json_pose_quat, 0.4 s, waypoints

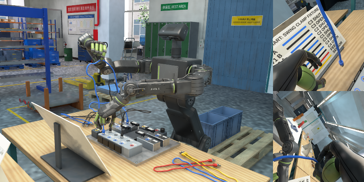R 615 2 476, 32 56 -76, -3 81 59, 0, tips 18 36 107, 19 52 109, 7 45 63, -10 43 56, -22 42 51. L 641 73 179, -9 -19 -98, -91 42 0, 34, tips 15 -22 124, 24 -72 125, 6 -72 125, -10 -40 66, -21 -39 60. Base. Camera 1321 975 612, -68 -70 -23, -72 69 3
{"right": {"position": [0.615, 0.002, 0.476], "rotation": [0.160, 0.038, 0.937, 0.308], "gripper": 0.000, "thumb": [0.018, 0.036, 0.107], "index": [0.019, 0.052, 0.109], "middle": [0.007, 0.045, 0.063], "ring": [-0.010, 0.043, 0.056], "little": [-0.022, 0.042, 0.051]}, "left": {"position": [0.641, 0.073, 0.179], "rotation": [0.088, 0.533, -0.839, 0.059], "gripper": 0.034, "thumb": [0.015, -0.022, 0.124], "index": [0.024, -0.072, 0.125], "middle": [0.006, -0.072, 0.125], "ring": [-0.010, -0.040, 0.066], "little": [-0.021, -0.039, 0.060]}, "base": [0.000, 0.000, 0.000]}

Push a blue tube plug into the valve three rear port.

{"right": {"position": [0.614, 0.002, 0.476], "thumb": [0.018, 0.044, 0.103], "index": [0.020, 0.045, 0.104], "ring": [-0.010, 0.043, 0.055], "little": [-0.021, 0.042, 0.051]}, "left": {"position": [0.632, 0.039, 0.178], "rotation": [0.095, 0.533, -0.839, 0.063], "gripper": 0.036, "thumb": [0.015, -0.021, 0.124], "index": [0.024, -0.073, 0.125], "middle": [0.006, -0.073, 0.125], "ring": [-0.010, -0.041, 0.065]}}
